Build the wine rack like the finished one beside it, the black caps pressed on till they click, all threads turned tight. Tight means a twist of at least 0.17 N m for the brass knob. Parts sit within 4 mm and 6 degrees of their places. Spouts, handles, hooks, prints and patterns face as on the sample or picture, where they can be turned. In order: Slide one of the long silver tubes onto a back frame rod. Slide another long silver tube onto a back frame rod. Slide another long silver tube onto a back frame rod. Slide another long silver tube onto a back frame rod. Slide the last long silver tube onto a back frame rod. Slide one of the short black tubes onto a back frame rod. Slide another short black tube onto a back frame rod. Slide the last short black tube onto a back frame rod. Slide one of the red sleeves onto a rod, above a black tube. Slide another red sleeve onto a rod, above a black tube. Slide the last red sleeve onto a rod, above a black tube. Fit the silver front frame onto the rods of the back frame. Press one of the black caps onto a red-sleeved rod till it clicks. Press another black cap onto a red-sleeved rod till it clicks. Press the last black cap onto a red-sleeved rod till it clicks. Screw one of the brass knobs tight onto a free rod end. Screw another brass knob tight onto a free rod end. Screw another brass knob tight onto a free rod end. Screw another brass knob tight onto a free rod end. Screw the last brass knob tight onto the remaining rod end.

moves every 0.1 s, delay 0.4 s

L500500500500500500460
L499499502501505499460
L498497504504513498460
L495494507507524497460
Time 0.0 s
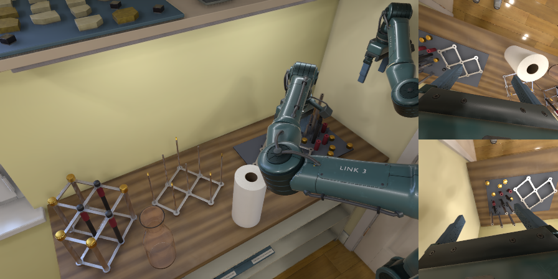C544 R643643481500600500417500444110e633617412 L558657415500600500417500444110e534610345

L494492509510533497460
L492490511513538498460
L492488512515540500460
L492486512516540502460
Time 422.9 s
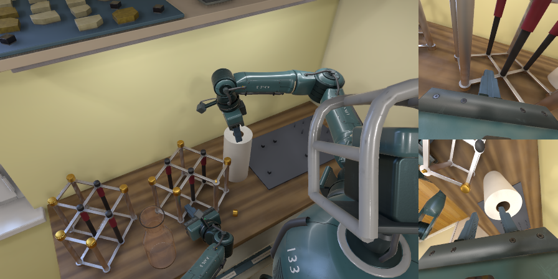C544 R521668429523597510462500593039e582621433 L477723397446529579582500557000e474677293

R500511482502457499500
R500512482502457499500
R501512481502456499500e510502500
R501514481501456499500e515502501
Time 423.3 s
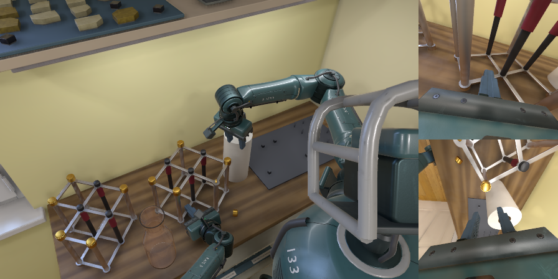C544 R521671421514596524414500552039e583622433 L477723397446529579582500557000e474677293

R500517481501456500500
R500524480501457500500
R501530479502457501500
R501538479502456501500
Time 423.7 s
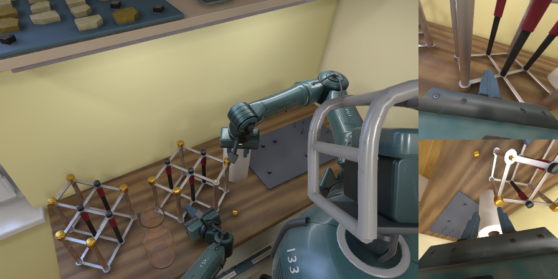C544 R521676413498595530400500491039e587624433 L477723397446529579582500557000e474677293

R501546479501457501500
R502552479501458501500
R503554479501459501500
R503548481501463501500
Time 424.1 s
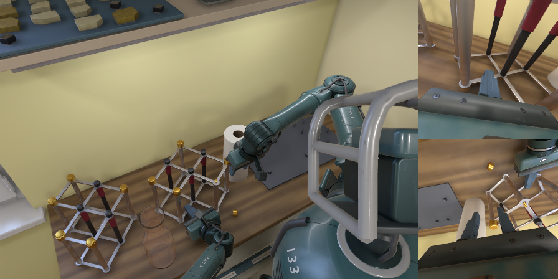C544 R521688404479595525424500435039e594629433 L477723397446529579582500557000e474677293

R502537485501471501500
R501524490500481501500
R500511496
hold
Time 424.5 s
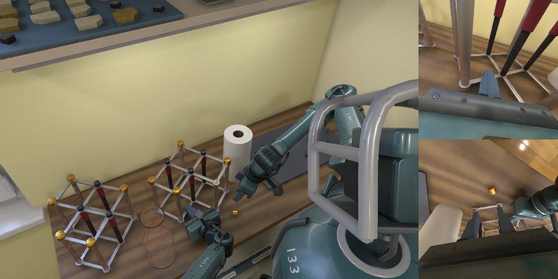C544 R522707396468594512467500406039e597634432 L477723397446529579582500557000e474677293

R499500501500500500500
hold
hold
R500500500
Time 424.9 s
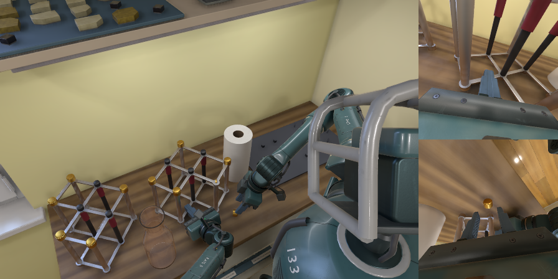C544 R522715393465594504489500401039e598638432 L477723397446529579582500557000e474677293

R500501500
R499507500500502500500
R499515499500503500500
R499522499499504500500
R499525500499505500500
R500521500500505500500
R500515501500503500500
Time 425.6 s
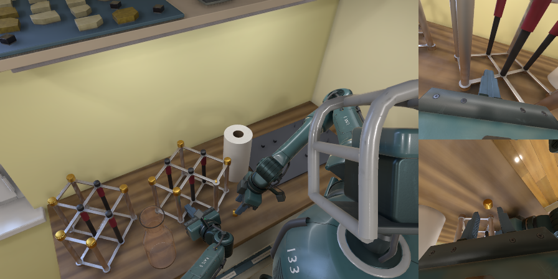C544 R522718392465594505487501401039e596639432 L477723397446529579582500557000e474677293

R500508501
hold
hold
hold
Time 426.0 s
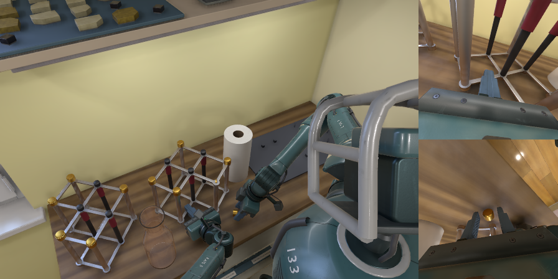C544 R522726392465594507481500402039e593643432 L477723397446529579582500557000e474677293

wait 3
R499500501
hold
hold
R500500500
R500500500500501500479
hold
hold
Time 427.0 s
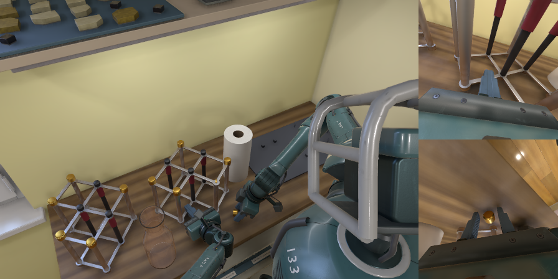C544 R522727393465594507481500402039e593643432 L477723397446529579582500557000e474677293

hold
hold
hold
R500501500500499499493
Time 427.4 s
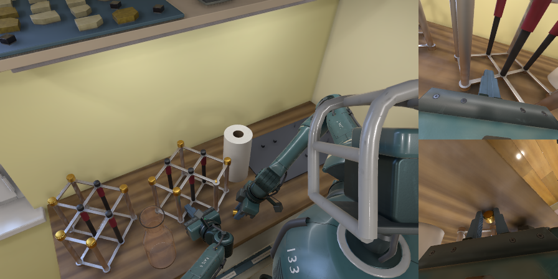C544 R522726393465593507480500402023e593643432 L477723397446529579582500557000e474677293

Re497497501
R499501500500500500500
R499501501500500500504
hold
R500501501
hold
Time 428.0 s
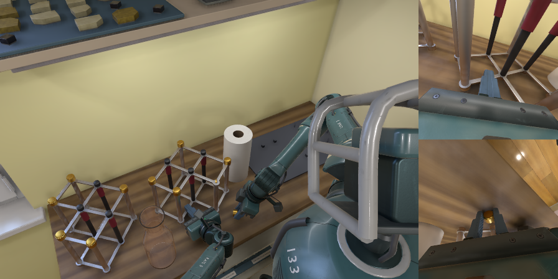C544 R522726392466594507481500402023e593643432 L477723397446529579582500557000e474677293

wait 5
R500502500
Re507509498
Re511515496
Re512515496
Re510513496
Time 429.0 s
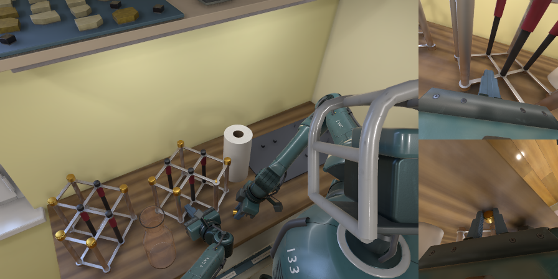C544 R522726393465594507481501402023e593643432 L477723397446529579582500557000e474677293

R500502500499501500500e510514495
Re510515494
Re509514494
Re508513494
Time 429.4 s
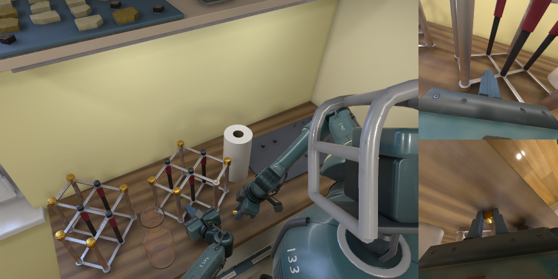C544 R522726393465593507481501402023e596647430 L477723397446529579582500557000e474677293

Re508513494
Re509515493
Re509516492
R500501501e508515491
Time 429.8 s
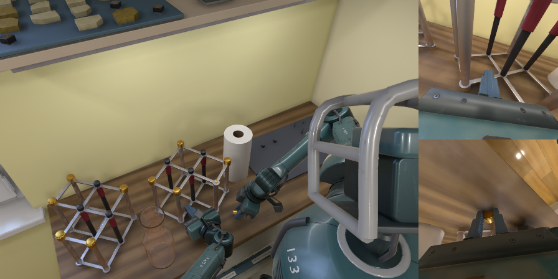C544 R522726393465593507480500402023e600652428 L477723397445529579582500557000e474677293

R500491501499503498500e503509495
R499478502499507495500
R497469502498514492500
R497467502496520489500
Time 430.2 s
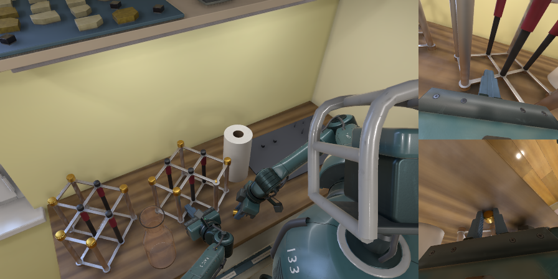C544 R522726393465593507481500402023e605659425 L477723397446529579582500557000e474677293

R498471501495523488500
R499475501494523487500
R498480501493523488500
R497481501492523489500
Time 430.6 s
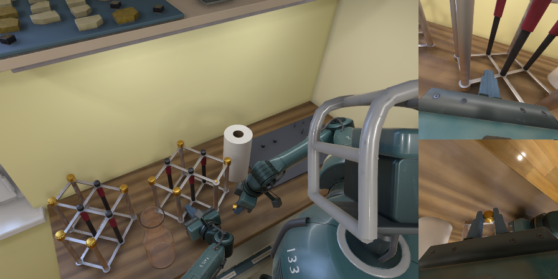C544 R522715393477597509463500407023e599661425 L477723397446529579582500557000e474677293

R497482500491523489500
R497481499490523490500e484497501
R497482499489524491500e488495502
R496482499489524492500
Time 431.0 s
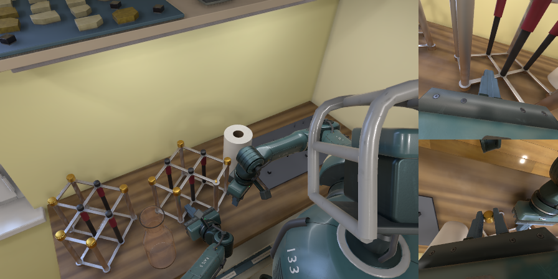C544 R521707393494600505438500422023e591663426 L477723397446529579582500557000e474677293

R495482498488523493500
R495481498487523494500
R495481498487523495500
R494482499487524496500
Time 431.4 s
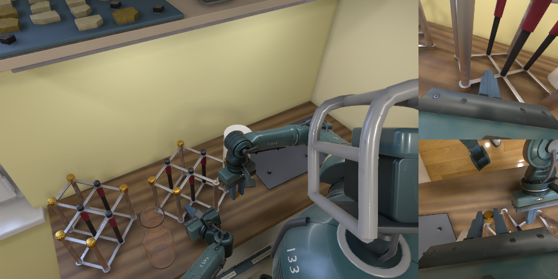C544 R520698393507599488413501451023e583662426 L477723397446529579582500557000e474677293

R493482499486523497500
R493482499486523498500
R492482499486523500500
R491483499486524501500
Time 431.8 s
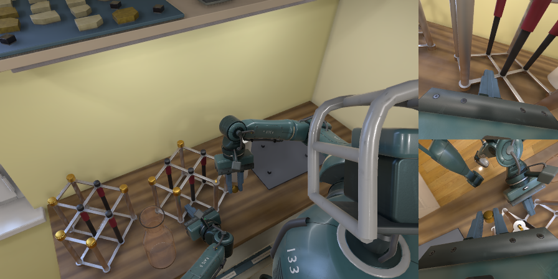C544 R518690392506595468402501483023e583661427 L477723397446529579582500557000e474677293

R491483500486524502500
R491484500486523503500
R490487501487523504500
R490489502487523505500
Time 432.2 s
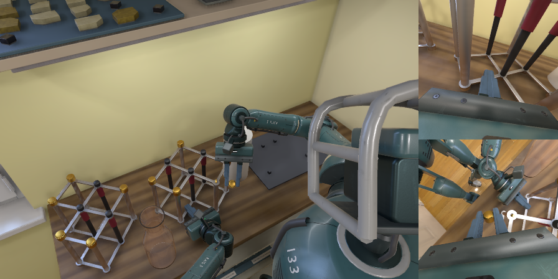C544 R515682391492586450401501516023e589660427 L477723397446529579582500557000e474677293

R490491502487524506500
R490493503488524507500
R490495503489523509500
R490495504490523510500
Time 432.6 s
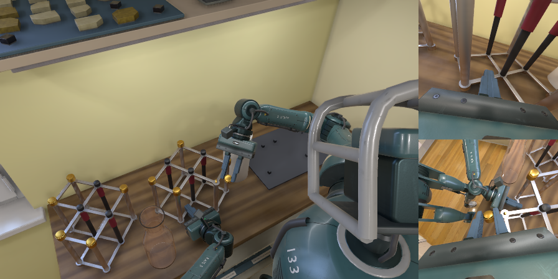C544 R511677391469575442412501548023e599658427 L477723397446529579582500557000e474677293

R490497505491524510500
R490498506491524511500
R490499507492524512500
R490500507493523512500
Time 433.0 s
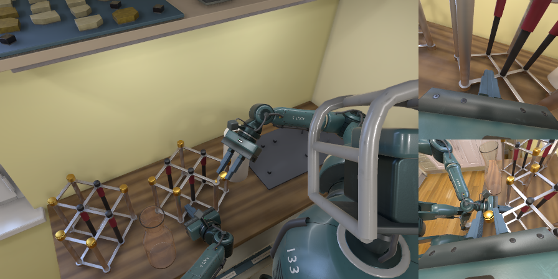C544 R507674392441560446433501574023e613651424 L477723397446529579582500557000e474677293

R492505506495519510500
R494509507497515508500
R497507504498509505500e485481504
R498504501
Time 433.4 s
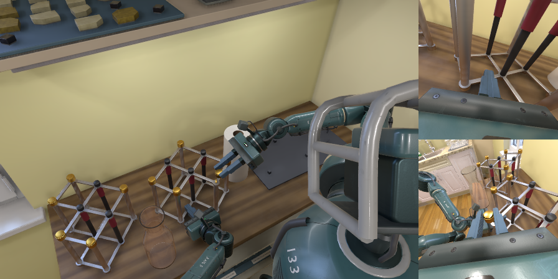C544 R503673394418544464461502592023e620631424 L477723397446529579582500557000e474677293

hold
hold
hold
hold
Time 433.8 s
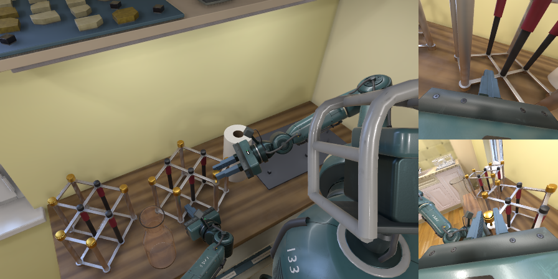C544 R502676395410537476475502597023e615622426 L477723397445529578582500557000e474677293

R500506501501499500500
R501512501502498499500
R501517501501499499500
R500517500
R500512500
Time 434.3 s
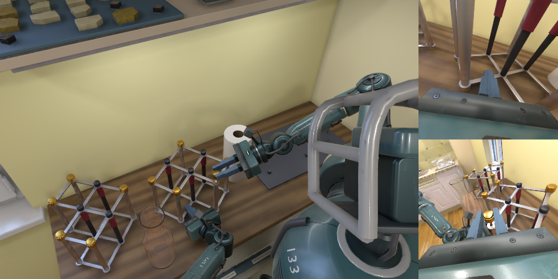C544 R502676395410537476475502597023e616623426 L477723397446529579582500557000e474677293

R501511501
hold
hold
R500505501
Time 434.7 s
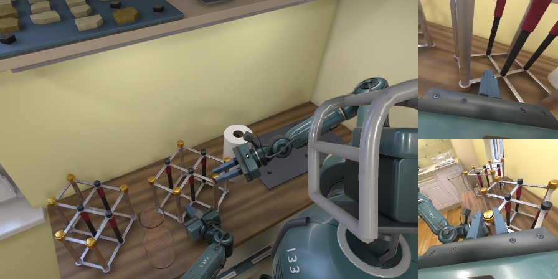C544 R502680395410535475473500596023e616627427 L477723396445529578582500557000e475677293

R500499500
R500493500
R500488500
R500492500
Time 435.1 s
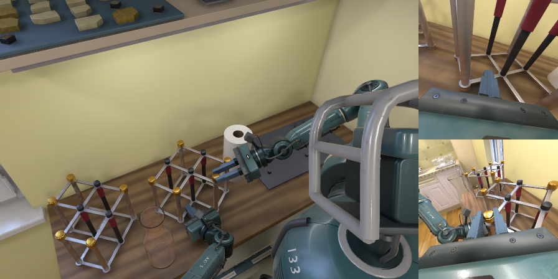C544 R502680395410535475473500596023e616627426 L477723396445529579582500557000e474677293

R499497500
hold
hold
R499504501
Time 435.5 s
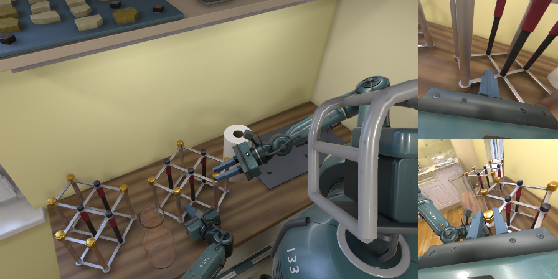C544 R502677395411538475473501596023e616623426 L477723397446529579582500557000e474677293

R499507501
R499507501
R499505501
hold
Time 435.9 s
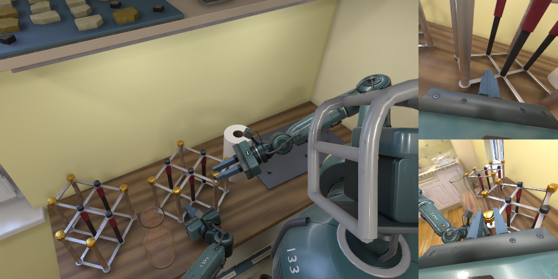C544 R502677395411538475473501596023e616623426 L477723397446529579582500557000e474677293

hold
hold
R500501500
hold
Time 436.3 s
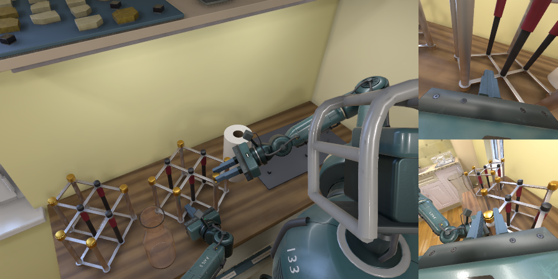C544 R502679395411538475473501596023e615625427 L477723397446529579582500557000e474677293

hold
R500501500
R500502499
R499503500
R499504500
R499503501
R499504501
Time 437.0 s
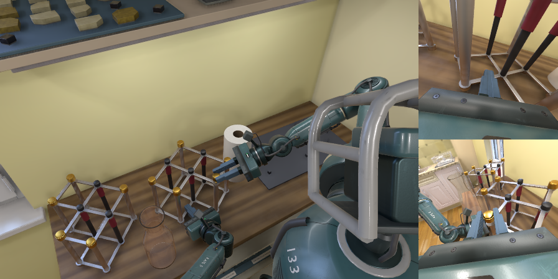C544 R502680395411538475473501596023e615625427 L477723397446529579582500557000e474677293

R499505501
R500505500
R500505500
hold
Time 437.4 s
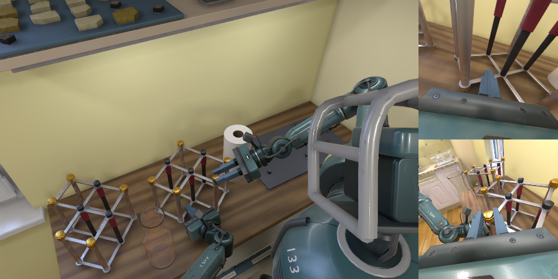C544 R502681394411537475473501596023e615625427 L477723397446529579582500557000e474677293

hold
R500501500
hold
hold
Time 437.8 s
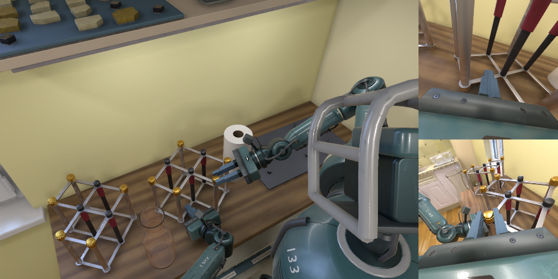C544 R502683394411537475473500596023e614625427 L477723397446529579582500557000e474677293

R500501500500500499516
hold
hold
R499501501
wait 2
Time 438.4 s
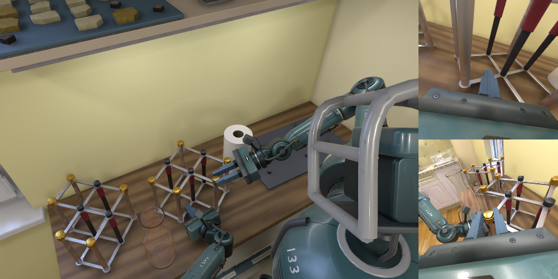C544 R502683394411538475473501596027e613625427 L477723397446529579582500557000e474677293

hold
R499493500507496502500
R498485499515492503500
R500479499522489504500
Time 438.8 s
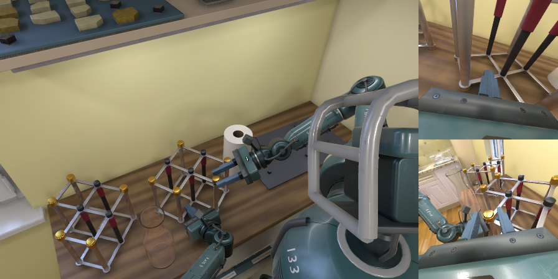C544 R502683394411538475473500596039e613625427 L477723397446529579582500557000e474677293

R502478500525487505500
R504478502525486505500
R505482502522487504500
R506486499518488503500e513502494
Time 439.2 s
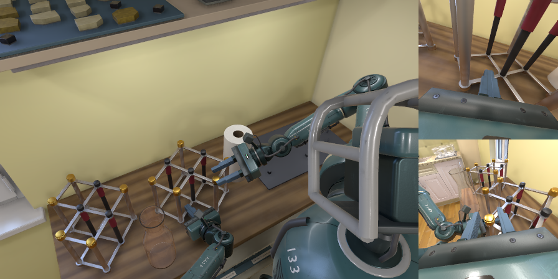C544 R502677394412540474465482592039e614620427 L477723397446529579582500557000e474677293

R506488498516489502500e508494495
R506489499516488502500e508493496
R507495494519480502500
R509504487521471500500
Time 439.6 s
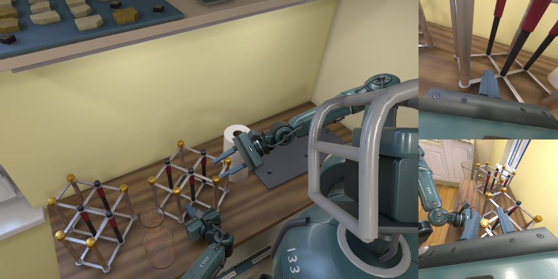C544 R504670395415544471451453573039e620621424 L477723397446529579582500557000e474677293

R506511482522465499500
R502515484523463499500
R497514490525464498500
R494509496527466497500
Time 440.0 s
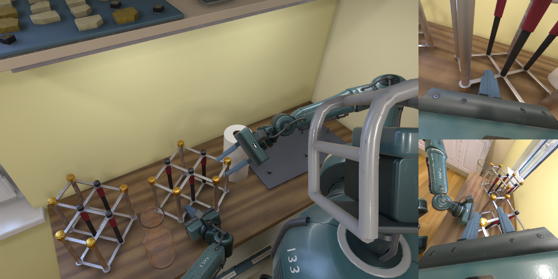C544 R508668391424552460435437542039e622624423 L477723397446529579582500557000e475677293

R491504500529467497500
R490502503529468497500
R490501505529468498500e441500504
R490500506529467499500
